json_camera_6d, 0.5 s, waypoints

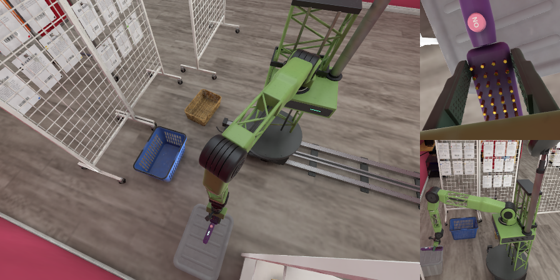R 28 486 1188, -9 76 64, -90 -33 27, 51. Camera 1636, -4 -50 -87
{"arm": {"position": [0.028, 0.486, 1.188], "rotation": [-0.422, 0.556, -0.716, -0.903, -0.333, 0.273], "gripper": 0.051}}

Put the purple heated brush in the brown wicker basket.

{"arm": {"position": [0.133, 0.327, 1.232], "rotation": [-0.545, 0.506, -0.669, -0.823, -0.476, 0.311], "gripper": 0.040}}
